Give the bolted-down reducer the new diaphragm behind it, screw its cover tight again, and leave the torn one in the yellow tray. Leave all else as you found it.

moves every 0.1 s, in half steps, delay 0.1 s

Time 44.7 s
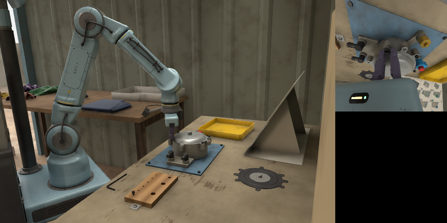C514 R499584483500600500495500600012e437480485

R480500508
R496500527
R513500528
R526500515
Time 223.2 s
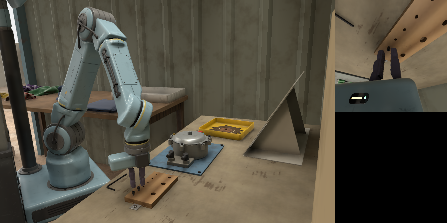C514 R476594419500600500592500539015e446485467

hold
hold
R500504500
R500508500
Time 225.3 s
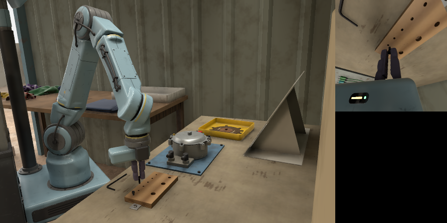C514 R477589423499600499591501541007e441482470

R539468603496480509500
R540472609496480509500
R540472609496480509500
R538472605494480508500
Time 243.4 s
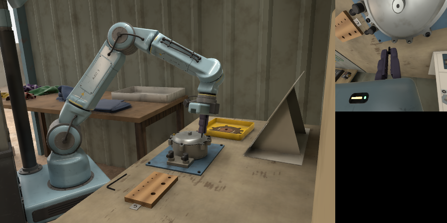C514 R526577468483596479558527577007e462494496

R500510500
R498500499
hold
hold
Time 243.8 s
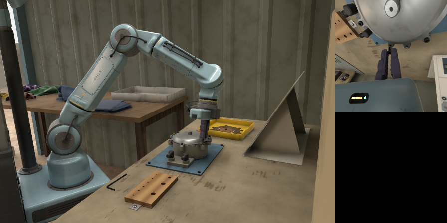C514 R526580469484597479558526577007e463496496

hold
R498502499
R497506501
R497506501
R500506500
R502504501
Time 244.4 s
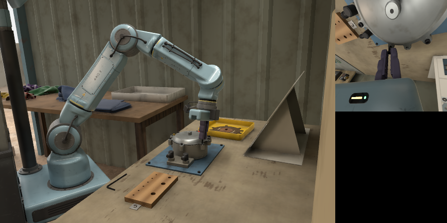C514 R526581469484596479558526577007e463495496

R504506502
R504506502501500498500
R503508504502500496500
R502510501508500493500
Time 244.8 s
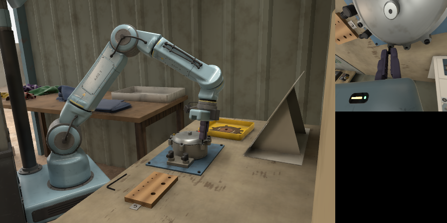C514 R526581469484597479558526577007e463496497

R501510498517500488500
R500502496521500484500
R496500498521500484500
R496502498518500486500
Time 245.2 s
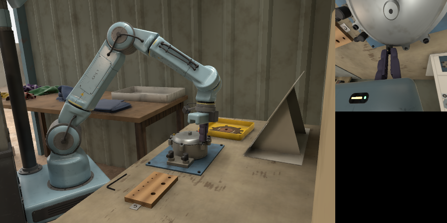C514 R526583469492599490560513579007e461493492

R497502496513500491500
R499504497507500495500
R499504497503500499500
R500506500
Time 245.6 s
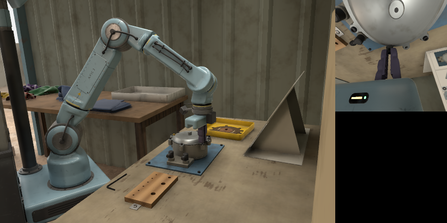C514 R526583468500600500561500580007e458491488

R500506500
R500504500
hold
hold
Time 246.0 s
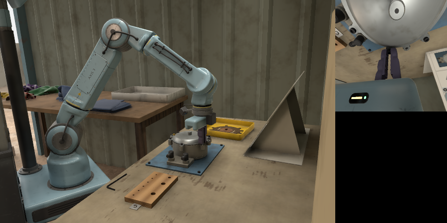C514 R526584468500600500561500580007e458491488

R501504498500538500500
R503504499500570500510
R502504501500552500505
R502502501500520500500
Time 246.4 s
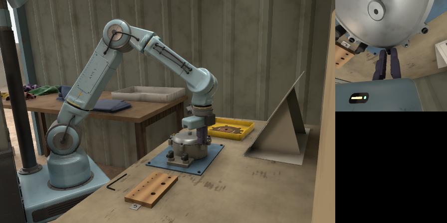C514 R526584468500600500582500558016e459492490

R500498504
R496498507
R488498501
R486500491
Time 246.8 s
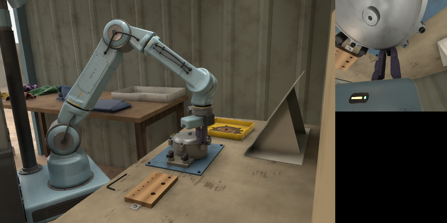C514 R525584469500600500584500554012e458491491

R494500479
R504500473
R520500487
R525500512
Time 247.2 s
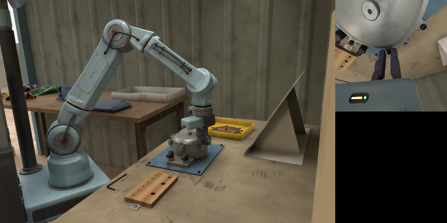C514 R527584467500600501584499554012e459492490

R513500533
R496500531
R481500511
R477500489
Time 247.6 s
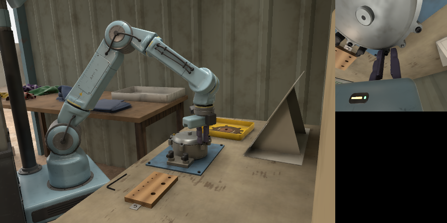C514 R526584470499600499584501554012e459492492

R489500472
R508500470
R520500485
R527500513
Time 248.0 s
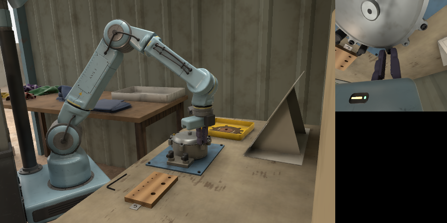C514 R527584467500600501584499554012e459492490

R515500534
R493500532
R480500513
R477500489
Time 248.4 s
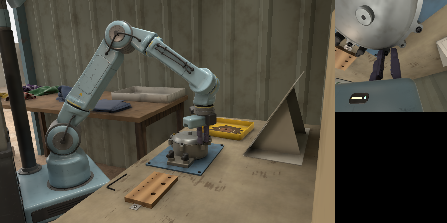C514 R527584470499600499584501554014e460493492

R489500472
R505500471
R520500487
R527500513
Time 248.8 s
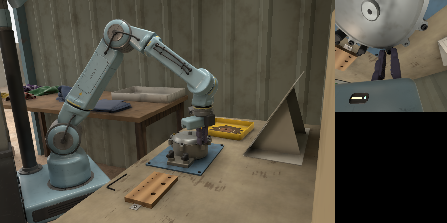C514 R527584467500600501584500554012e460493490

R515500534
R494500530
R480500510
R477500489
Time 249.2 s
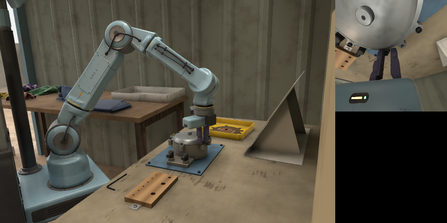C514 R527584470499600499584501554014e460493492

R489500472
R505498471
R520498487
R527500513
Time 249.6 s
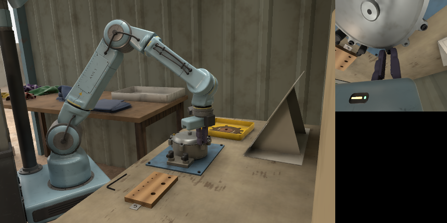C514 R527584467500600500584500554012e460493490

R515500534
R494500530
R480500513
R476500490
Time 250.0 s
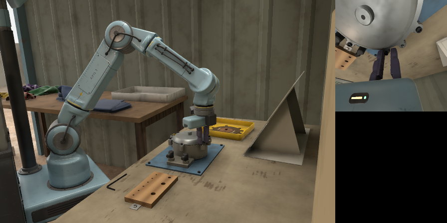C514 R526584470499600499584501554013e459492492

R489500472
R507500472
R520500485
R527500513
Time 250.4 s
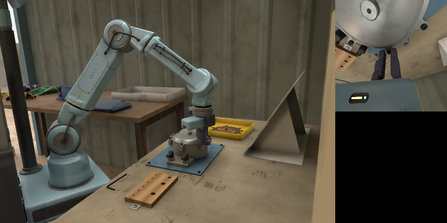C514 R527584467500600501584499554012e460492490

R515500534
R495500533
R487500518
R488500501
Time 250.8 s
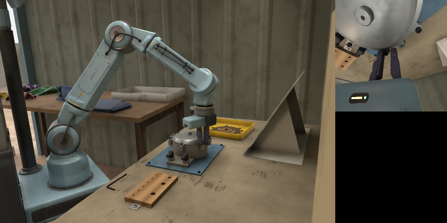C514 R527584470499600499584501554015e461493492

R494500495
R497500496
hold
hold
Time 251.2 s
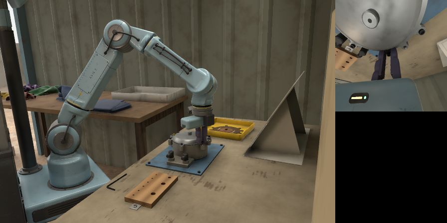C514 R526584470500600500584500554012e459492491

R492500494
R486500487
R495500478
R505500471
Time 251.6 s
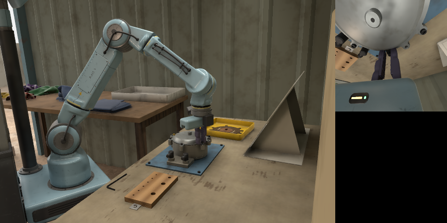C514 R525584469500600501584499555012e459491491

R520500487497500501500
R525500512
R513500533
R494500530
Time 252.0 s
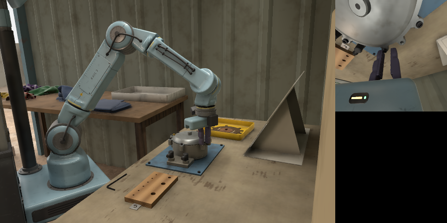C514 R529584468500600500584501554017e461493491

R479500512
R477500489
R490500471
R505500471
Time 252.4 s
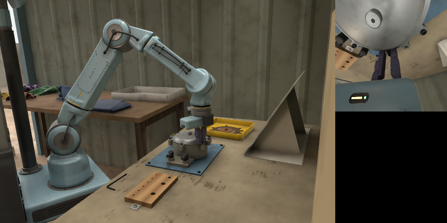C514 R525584469500600500583500555012e458491491

R520500487
R525500512
R514500531
R494500530
